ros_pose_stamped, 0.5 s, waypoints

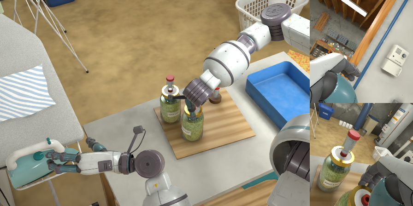R 591 -78 181, 2 -1 -100, 53 -85 2, 68, tips 10 14 152, 32 100 154, 6 104 154. L 627 502 473, 95 0 -31, -10 -95 -30, 119, tips 21 14 152, 30 -130 154, 6 -130 154. Base. Camera -82 897 1481, 46 -51 -73, -77 -64 -4
right_pose: {position: {x: 0.5912, y: -0.0777, z: 0.1813}, orientation: {x: 0.961, y: 0.276, z: 0.007, w: 0.006}}
right_gripper: {position: 0.0679}
right_thumb: {thumb_x: 0.0102, thumb_y: 0.0139, thumb_z: 0.1520}
right_index: {index_x: 0.0322, index_y: 0.1003, index_z: 0.1538}
right_middle: {middle_x: 0.0062, middle_y: 0.1040, middle_z: 0.1540}
left_pose: {position: {x: 0.6274, y: 0.5021, z: 0.4733}, orientation: {x: -0.800, y: 0.132, z: -0.578, w: 0.095}}
left_gripper: {position: 0.1190}
left_thumb: {thumb_x: 0.0214, thumb_y: 0.0135, thumb_z: 0.1519}
left_index: {index_x: 0.0299, index_y: -0.1296, index_z: 0.1536}
left_middle: {middle_x: 0.0058, middle_y: -0.1301, middle_z: 0.1545}
base: {forward: 0.0000, left: 0.0000, turn_left: 0.000}

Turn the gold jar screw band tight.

right_pose: {position: {x: 0.5897, y: -0.0789, z: 0.1913}, orientation: {x: 0.963, y: 0.271, z: 0.005, w: 0.001}}
right_gripper: {position: 0.0785}
right_thumb: {thumb_x: 0.0137, thumb_y: 0.0061, thumb_z: 0.1521}
right_index: {index_x: 0.0317, index_y: 0.1076, index_z: 0.1538}
right_middle: {middle_x: 0.0061, middle_y: 0.1115, middle_z: 0.1540}
left_pose: {position: {x: 0.6281, y: 0.5013, z: 0.4739}, orientation: {x: -0.800, y: 0.132, z: -0.578, w: 0.095}}
base: {forward: 0.0001, left: 0.0000, turn_left: 0.000}
